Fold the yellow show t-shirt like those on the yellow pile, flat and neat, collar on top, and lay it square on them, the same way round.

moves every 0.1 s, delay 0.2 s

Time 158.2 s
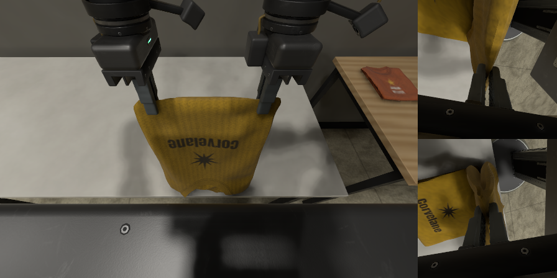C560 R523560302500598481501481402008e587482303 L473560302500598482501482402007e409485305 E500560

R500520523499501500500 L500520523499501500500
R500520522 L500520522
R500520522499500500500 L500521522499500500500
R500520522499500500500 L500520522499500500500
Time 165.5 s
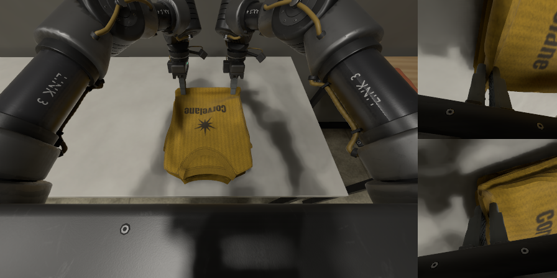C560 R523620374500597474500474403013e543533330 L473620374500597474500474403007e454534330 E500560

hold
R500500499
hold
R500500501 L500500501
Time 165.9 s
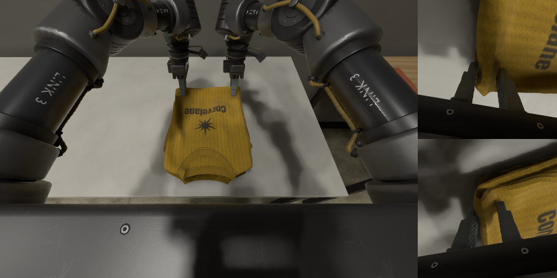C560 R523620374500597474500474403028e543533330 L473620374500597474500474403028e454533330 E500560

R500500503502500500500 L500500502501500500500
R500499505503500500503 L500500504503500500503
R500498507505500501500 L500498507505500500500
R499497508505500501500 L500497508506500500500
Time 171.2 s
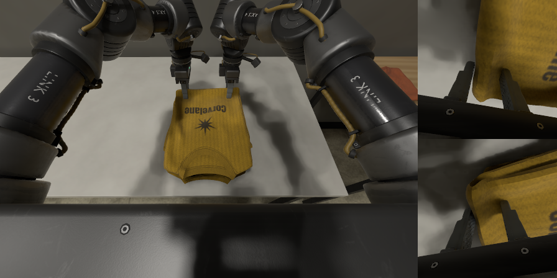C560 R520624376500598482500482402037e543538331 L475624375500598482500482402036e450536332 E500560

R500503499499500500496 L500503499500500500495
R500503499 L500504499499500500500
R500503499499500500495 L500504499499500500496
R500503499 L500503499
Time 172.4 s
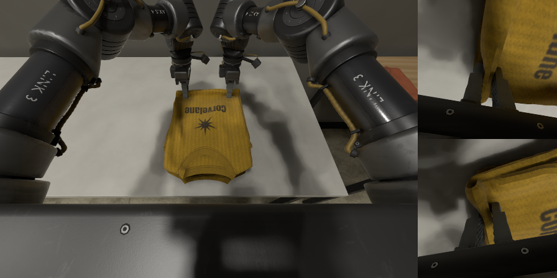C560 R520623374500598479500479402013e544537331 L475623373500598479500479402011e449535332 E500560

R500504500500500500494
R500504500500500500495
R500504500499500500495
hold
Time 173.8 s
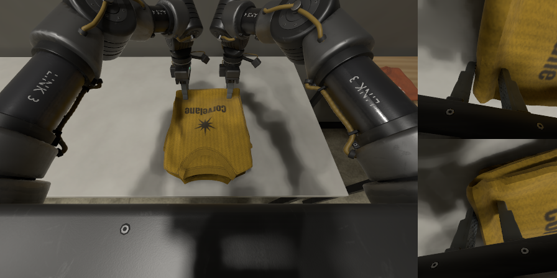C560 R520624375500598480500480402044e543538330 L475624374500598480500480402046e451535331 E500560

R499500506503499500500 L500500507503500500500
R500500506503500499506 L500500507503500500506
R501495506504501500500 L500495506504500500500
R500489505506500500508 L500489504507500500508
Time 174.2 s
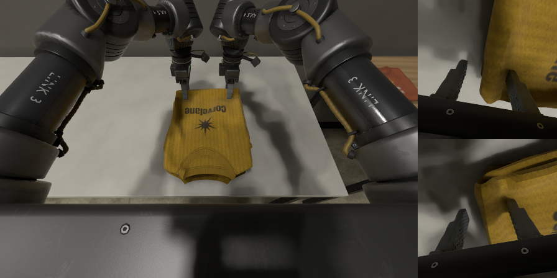C560 R520624377500599484500484401062e543538330 L475624377500599484500484401062e451536331 E500560

R500484503509500500500 L500484503509500500500
R500483500510500500506 L499483500510500500506
R500484496510500500500e531477500 L499484496510500500500
R500487493510500500504e529480499 L500487492510500500504
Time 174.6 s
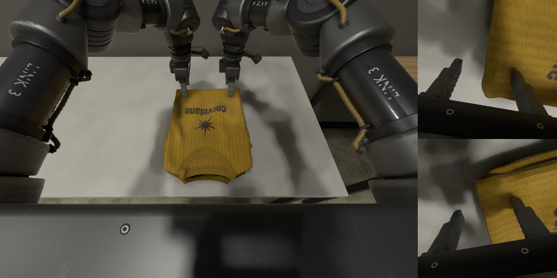C560 R520619379500600495500495400076e552531331 L475619378500600495500495400076e443529331 E500560

R500492491508500500500e525485498 L500492491508500500500
R500496491506500501500 L500496492506500499500
L501499494
R500500498 L501500498
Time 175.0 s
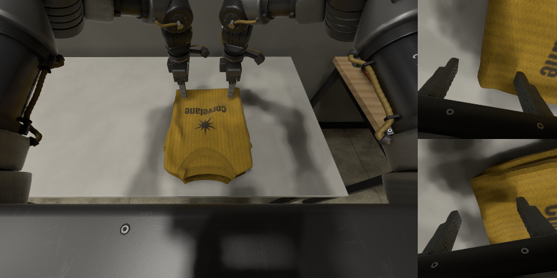C560 R520615376500600506500506400080e561525330 L475615375500600506500506400080e433523330 E500560

hold
hold
hold
R500503499 L500503499
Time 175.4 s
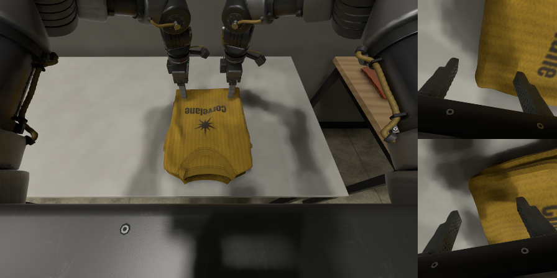C560 R520615375500600507500507400080e562524330 L475615374500600507500507400080e432523330 E500560

R500506499 L500506499
R500511499501500500500 L500511500501500500500
R500513499 L500513500
R500513499501500500500 L499514500
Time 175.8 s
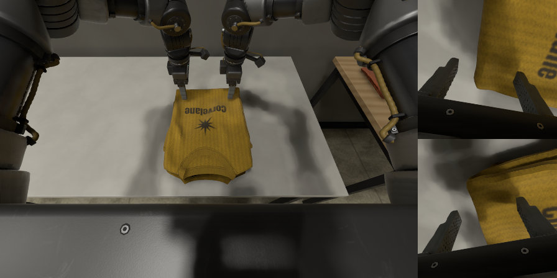C560 R520617375500600507500507400080e563526331 L475617374500600507500507400080e432525330 E500560

R500512499 L500512500501500500500
R500510499 L500510500
R500507499501500500500 L500507500
R500504500 L500505500
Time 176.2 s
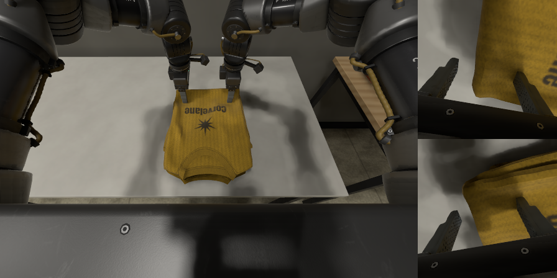C560 R520622375500600508500508400080e563529331 L475622374500600508501508400080e432528331 E500560

hold
hold
R500504500
hold
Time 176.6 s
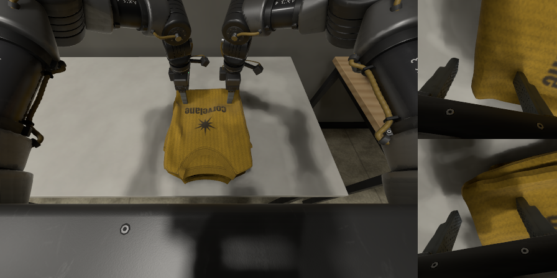C560 R520622375500600508500508400080e563529332 L475622374500600508501508400079e432528332 E500560

R500504500499500500496 L500504500500500500496
R500505499498500500500 L500504499498500500500
R500505498497500499491 L500505498498500500491
R500504498 L500504497
R500503498501500500495 L500503499501500500495
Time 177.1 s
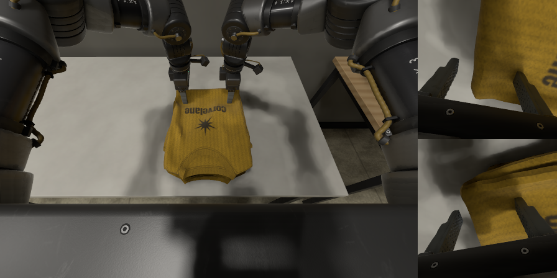C560 R520622374500600506500506400071e562530332 L475622374500600505501505400071e433529332 E500560

R500503498 L500503498
R500503498502500500495 L500503499502500500495
R500503498 L500504498
R500503498501500500494 L500503499502500500494
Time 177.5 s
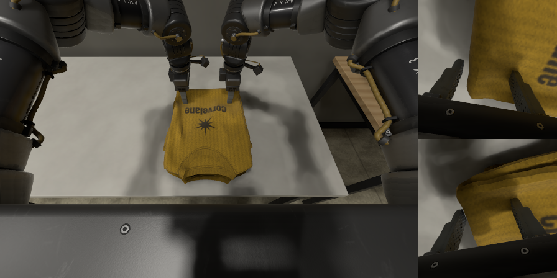C560 R520622373500600505500505400061e563529332 L475622373500600505501505400061e432528332 E500560

R500504498501500500500 L500504498
R500503499502500500495 L500503499502500500495
R500503498 L500504498
R500503498502500500495 L500504499502500500495
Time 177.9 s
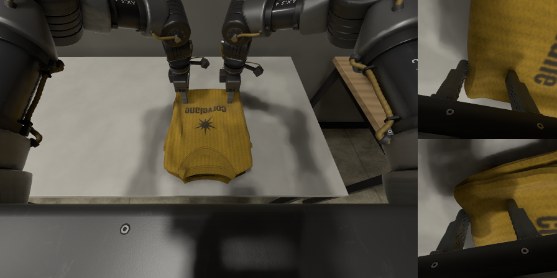C560 R520622372500600506500506400051e564529332 L475622371500600507501507400051e431528332 E500560

R500503498 L500504498
R500503499502500500495 L500503498502500500494
R500504498 L500504498502500500500
R500503498502500500495 L500504499502500500495
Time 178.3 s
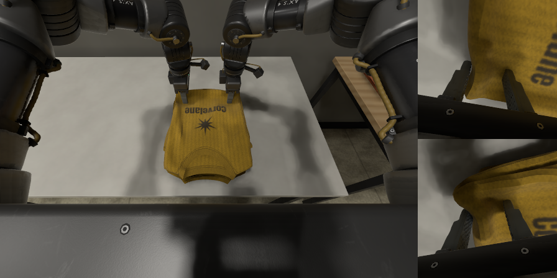C560 R520622371500600508500508400041e565529332 L475622370500600508500508400041e430527331 E500560

R500503498502500500500 L500504498502500500500
R500503499 L500504499502500500500
hold
hold
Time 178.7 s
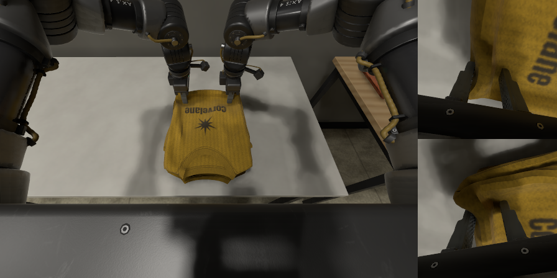C560 R520622369500599511500511401036e567528332 L475622369500599511500511401035e428527331 E500560

R500504499501500500495 L500504499501500500495
R500504498502500500490 L500504498502500500490
R500504498503500500500 L500504498503500500500
R501504498502500500494 L500504498502500500494
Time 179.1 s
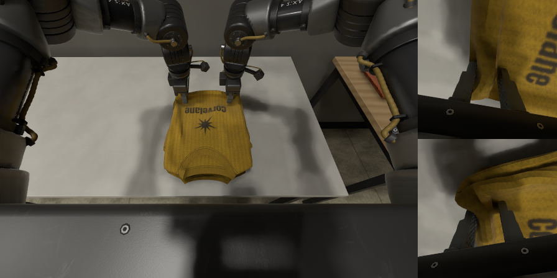C560 R520622369500599511500511401027e567528332 L475622369500599511500511401026e428527331 E500560

R501504497 L500504498
R501504498500500500495 L499505498501500500496
R501505498 L499505498
R500504498500500500491 L500504498500500500491
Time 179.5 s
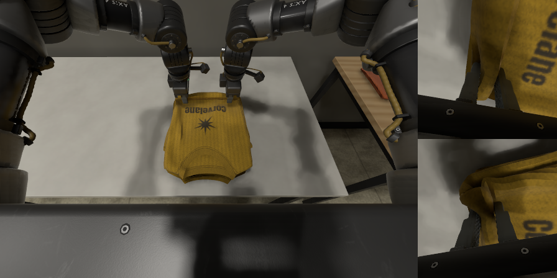C560 R520622368500599514500514401018e568528331 L475622367500599514500514401018e427526331 E500560

R500504497500500500491 L500505498499500500491
R501504498500500500494 L500505497499500501493
R501504498500500500494 L499505497499500501494
R501504498499500499495 L499505497499500500494
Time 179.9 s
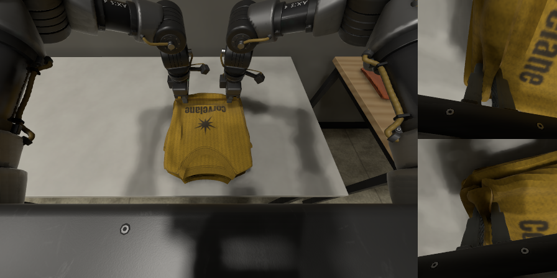C560 R520622367500599514500514401010e569528331 L475622367501599514500514401011e427526331 E500560

R501504499499500499495 L499505498499500500494
R500504499499500500495 L499505498499500500495
hold
hold
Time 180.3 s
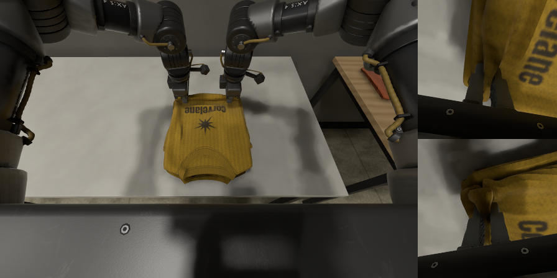C560 R520622367500599514501514401010e569528331 L475622366500599515500515401010e427526331 E500560

hold
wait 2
R501502499 L499503498
R501500498498500499500 L499500498498500500500
R501496497497500499500 L499496497496500500500
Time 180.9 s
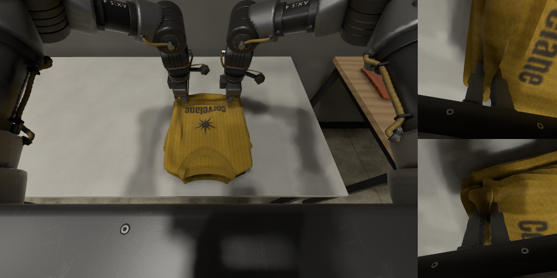C560 R520622366499599514501514401010e569528331 L475622366500599515500515401011e426526331 E500560

R500491495496500500500e499490498 L499492496496500500500
R500487494496500500500 L500488494496500500500
R501485493496500500500 L500485493496500500500
R501484492496501500500 L500483492496500500500
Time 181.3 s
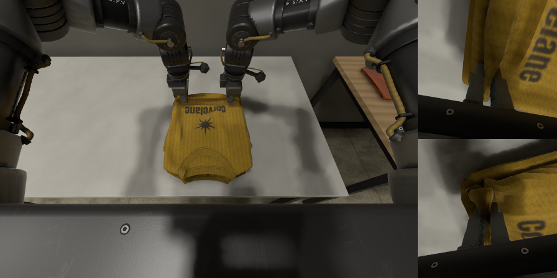C560 R520619364500599510501510401010e569525330 L475619364500599510500510401010e426524330 E500560

R500483491496501500500 L500483492497500500500
R500481489497500500500 L500482489497500500500
R500479485497500500500 L500480485496500501500
R500478481497500500500 L500477481496500501500
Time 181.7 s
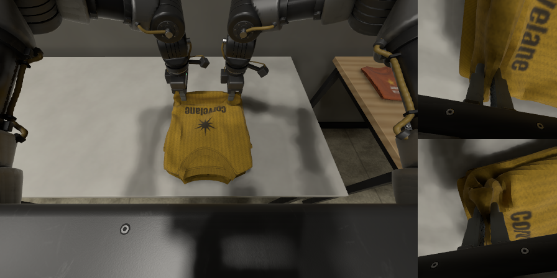C560 R520613362500600506500506400010e570521329 L475614362501600506500506400010e425520329 E500560

R500477479496500500500 L500476479497500500500
R500476477496500500500 L499476477497500500500
R500476475496500500500e506481492 L500476476497500500500
R500475474496500499500e503474489 L500475474496500500500
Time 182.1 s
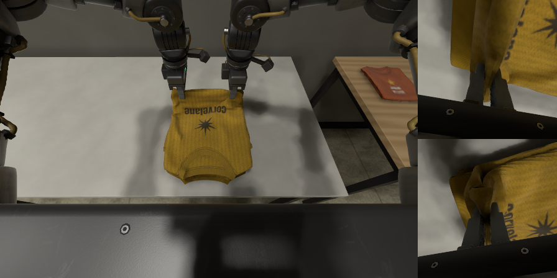C560 R520605354499600502500502400010e572515327 L475604354500600502500502400010e423514326 E500560

R501475474496500500500e503472487 L500475473496500500500e494480490
R500474474497500500500 L500474473496500500500e496473487
R500475474497500500500 L500475474496500500500e497473486
R500474475497500500500 L501475474e496476486
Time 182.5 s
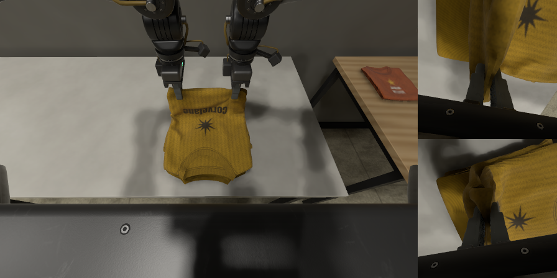C560 R520595344500600497500497400010e575504322 L475595344500600497500497400010e420505322 E500560

R501475475497500500500 L500475475497500500500e494482488
R500474474497500500500 L500474474
R500474473e505478485 L500473473497500500500
R500474472497500500500e504474481 L500473472
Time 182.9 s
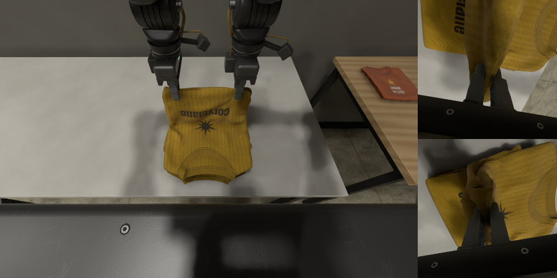C560 R520584334500600494500494400010e578498318 L475584334500600494500494400010e418497317 E500560

R500473472 L500473472498500500500
R500473472497500500500 L500473472498500500500
R500474472 L500474472497500500500
R501475473497500500500 L500475473
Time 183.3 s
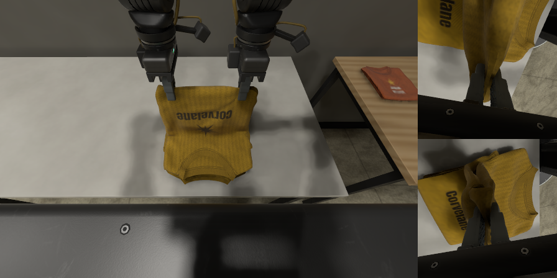C560 R520574323500600492501492400010e580488311 L475574323500600492500492400010e415490311 E500560

R500475473 L500476473497500500500
R500476474497500500500 L500476474
R500478474 L500478475498500500500
R500479476e505486485 L500479475
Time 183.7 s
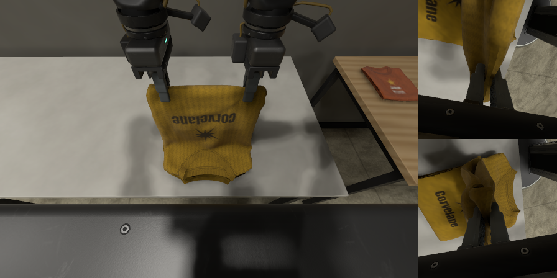C560 R520563312500599490501490401010e582483305 L475564312501599489501489401010e412484306 E500560

R500480476 L500480476
R500480476 L500480476
R500480476499500500500 L500480477498500501500
R500481478498500500500 L500481478e497489485
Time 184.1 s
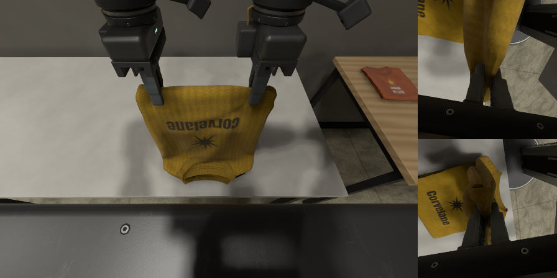C560 R520555303500599488501488401010e585478299 L475555302501599488500488401010e410480301 E500560

R501482478 L500482478e496489485
R501483478 L500483478
R500482478 L500483478
R499484480 L500484480499500500500
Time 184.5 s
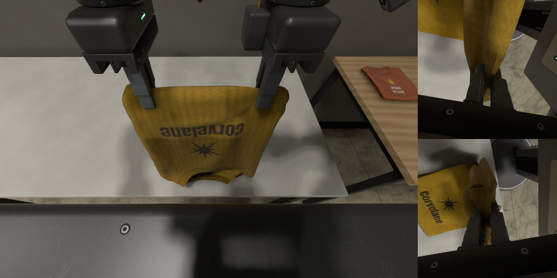C560 R520548294500599487501487401010e587474294 L475548294500599487501487401010e409475295 E500560

R500487483e501498496 L500486483
R500490487e501499498 L500490487
R500493491 L500493491
R500496495 L500496495
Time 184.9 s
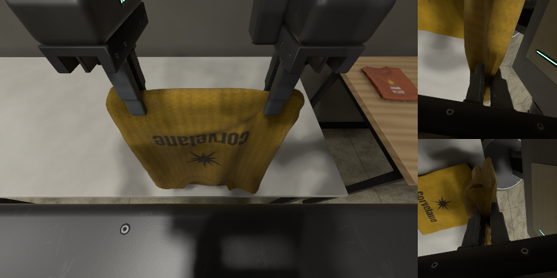C560 R520542286500599487501487401010e587473292 L475542286500599487501487401010e408473292 E500560

R500499498499500500500
hold
hold
hold
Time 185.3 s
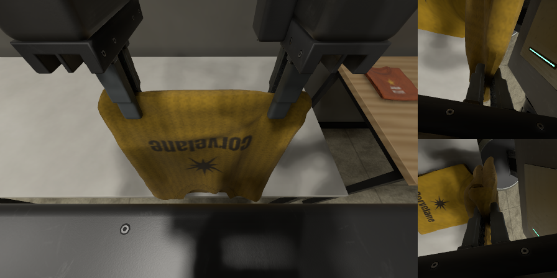C560 R520540284500599487501487401010e588473292 L475540284500599487501487401010e408473291 E500560

hold
hold
hold
hold
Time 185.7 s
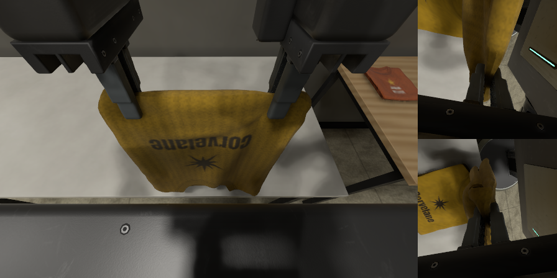C560 R520541284500599486501486401010e588473292 L475540284500599487501487401010e408473291 E500560

hold
hold
hold
hold
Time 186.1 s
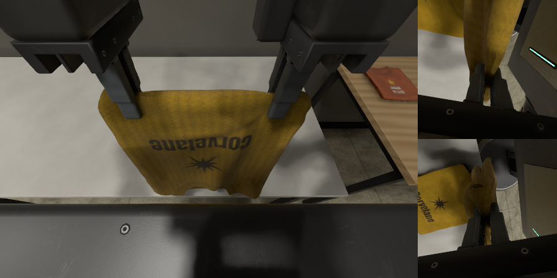C560 R520541284500599486501486401010e588473291 L475540284500599487501487401010e408473291 E500560

hold
hold
hold
hold
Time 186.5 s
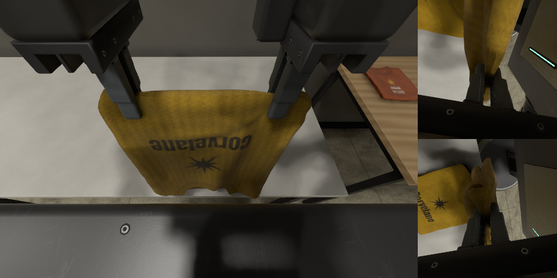C560 R520541284500599486501486401010e588473292 L475540284500599487501487401010e408473291 E500560

hold
R500501500499500500500 L500502500499500500500
R500504502 L500505502
R500508504 L500508504
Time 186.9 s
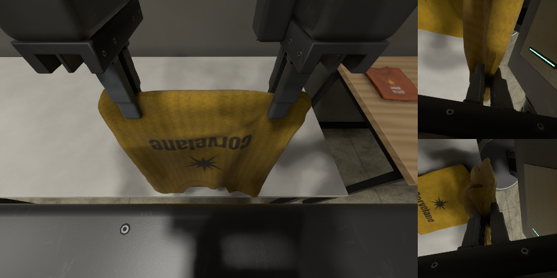C560 R520541284500599486501486401010e588473292 L475540284500599487501487401010e408473291 E500560

R500511506499500500500 L500510506499500500500
R500512508 L500512508
R501513509499500500500 L500513509
R500514511499500500500 L500514511499500500500
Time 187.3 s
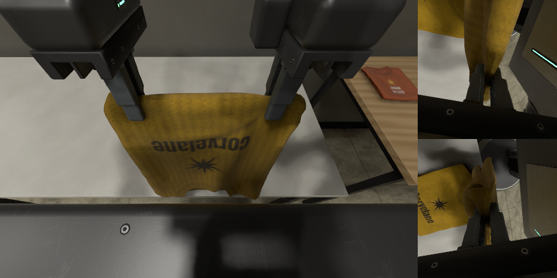C560 R520544286500599485501485401010e587475295 L475544286500599485501485401010e408475294 E500560

R500515511 L500515512
R500516514498501500500 L500516514499500500500
R500517516 L500517516499500499500
R500518519 L500518518498500499500
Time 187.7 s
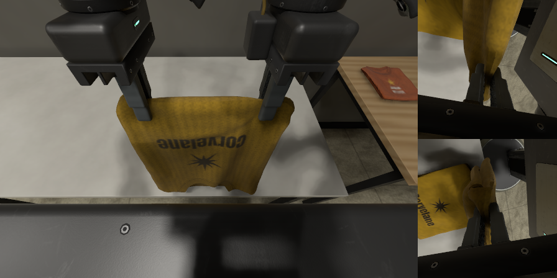C560 R520550290500599484501484401010e586478299 L475550290500599484501484401010e409478299 E500560

R500519520499500500500 L500519520
R500519521e495509511 L500520521499500500500
R500520522499500500500e495509511 L500520523499500500500e506509511
R500520523499500500500 L500519523
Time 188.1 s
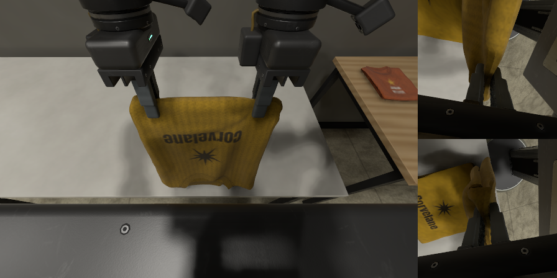C560 R520557298500598482500482402010e585483305 L475557298501598482500482402010e410484304 E500560

R500520523498500500500 L500520523499500500500
R500520523 L500521523499500500500
R500521522499500500500 L499521522
R500520521499500500500 L499520521499500500500
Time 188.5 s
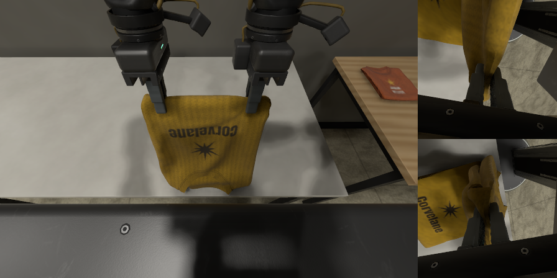C560 R520565307500598480500480402010e583488310 L475566307500598480500480402010e412488309 E500560

R500520520498500500500 L500520520499500500500
R500520521 L500520520498500500500
R500521521499500500500 L500520521
R500521521499500500500 L500521521498500500500
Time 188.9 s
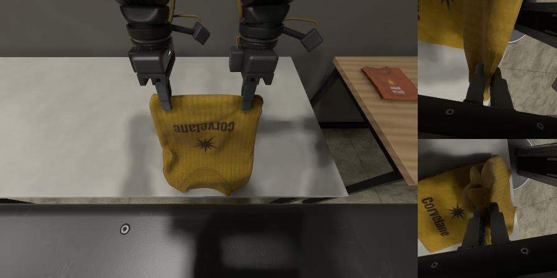C560 R520574316500597477500477403010e580494315 L475574316500598478500478402010e415494314 E500560

R500521521498500500500 L500521521
R500521521498500500500 L500521521499500500500
R500521521 L500521521499500500500
R500521520499500500500 L500521521498500500500
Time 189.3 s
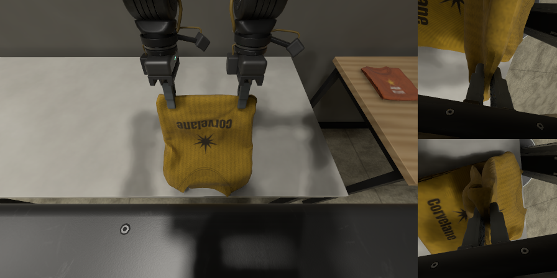C560 R520582324500597475500475403010e577500319 L475582324500597476500476403010e418500319 E500560

R500520520498500500500e489511507 L500520521498500500500
R500520521 L500520520
R500520521498500500500 L500520520499500500500
R500520520 L500520521498500500500
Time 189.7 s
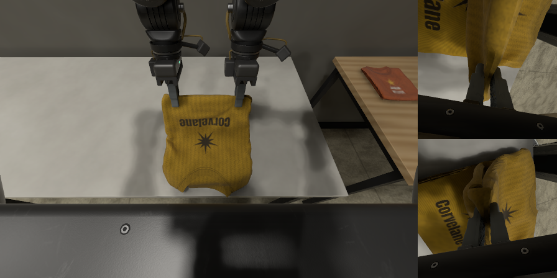C560 R520591332500596473500473404010e573504322 L475591332500596473500473404010e422505322 E500560

R500520521498500500500 L500521521
R500521521498500500500 L500521521498500500500
R499521521498500500500 L500520521498500500500
R499520520498500500500 L499519521498500500500
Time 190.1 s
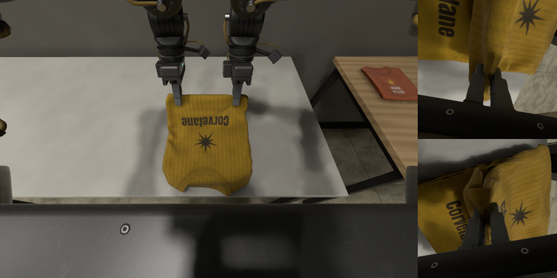C560 R520600342500595470500470405010e567511326 L475600342500595470500470405010e427511326 E500560

R500519520 L500519520
R501518520498500500500 L500518519498500500500
R500517518 L500517518
R500515517498500500500 L500516517498500500500
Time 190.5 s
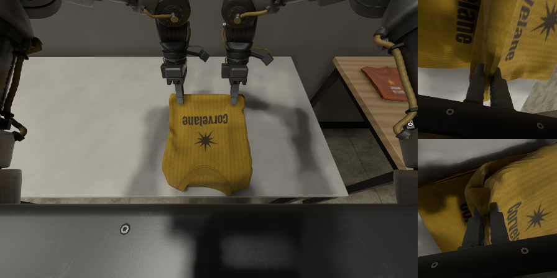C560 R520607349500595468501468405010e560518328 L475607349500595468500468405010e435518328 E500560

R500514516 L500514515
R500513515499500500500 L500513515499500500500
R500512513499500500500 L500512514499500500500
R500511513498500500500 L500511513
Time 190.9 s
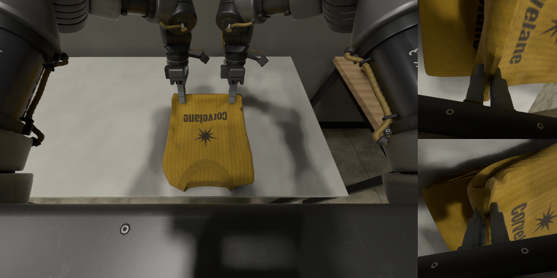C560 R520613357500594465501465406010e552524329 L475613357500594465500465406010e442524330 E500560

R500510513 L500510513499500500500
R499510511 L500510511
R500508509 L500508509499500500500
R500505506499501500500 L500505506
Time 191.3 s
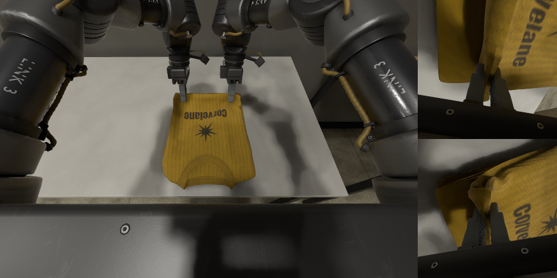C560 R520617361500593463501463407010e545530330 L475617361500593464500464407010e450529330 E500560

R500503505 L500503505
hold
hold
hold
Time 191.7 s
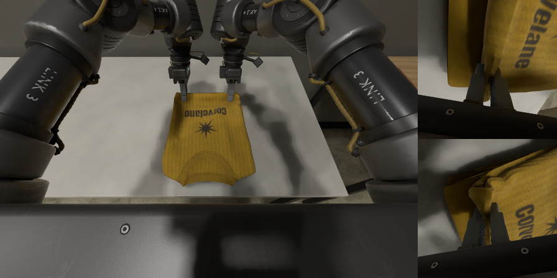C560 R520619364500593463500463407010e542533329 L475619364500593463500463407010e453532330 E500560

hold
hold
R500500501 L500500501
R500500503501500500500 L500501503
R500501505502500500500 L500501505502500500500
